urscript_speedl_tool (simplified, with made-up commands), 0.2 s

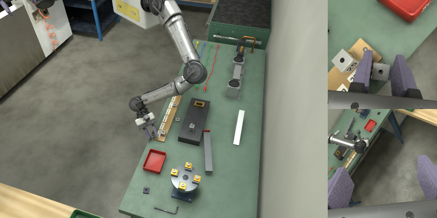R -583 426 1005, 51 61 -61, -85 25 -46, 94. L -66 994 788, 42 67 -61, -91 29 -29, 29. Base. Camera 1026, 0 72 70, 100 1 0

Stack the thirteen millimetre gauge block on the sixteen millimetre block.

right: speedl(in_tool([0.000, 0.000, 0.000, 0.00, 0.00, 0.00]), a=5)
right: rq_move(0)
left: speedl(in_tool([0.000, 0.000, 0.000, 0.00, 0.00, 0.00]), a=5)
left: rq_move(223)
set_base([0.000, 0.000, 0.00])
